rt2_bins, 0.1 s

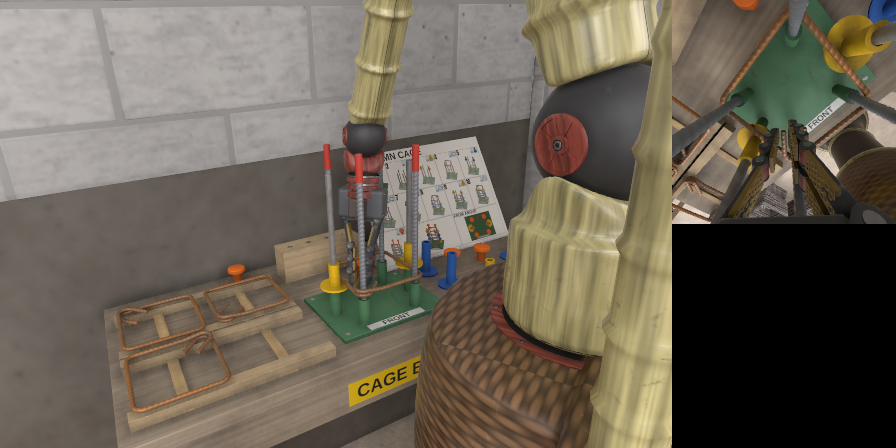R 459 -200 94, -3 17 -99, -94 -35 -3, 15. Base. Camera -25 481 518, 58 -74 -35, -80 -60 -5

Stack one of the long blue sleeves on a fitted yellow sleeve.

0 128 128 143 128 128 128 226 128 128 128
